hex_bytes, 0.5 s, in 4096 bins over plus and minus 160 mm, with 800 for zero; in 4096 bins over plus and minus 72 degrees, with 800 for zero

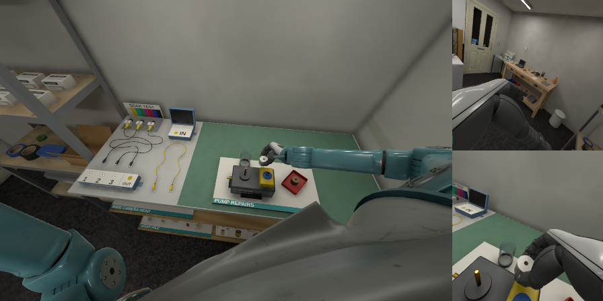R 166 599 436, -41 91 5, 13 0 99, 29, tips 15 23 124, 21 66 125, 4 68 125. L -538 215 95, -68 48 54, 62 0 78, 96, tips 15 12 123, 21 -106 124, 4 -106 125. Base. Head -26 51. Camera 1572, 0 78 63, 100 0 0

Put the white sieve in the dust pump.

B3D5EC82F74B807990D9E800800800800800800800800800800800800800800800000800800800800800800800800800800800800800800
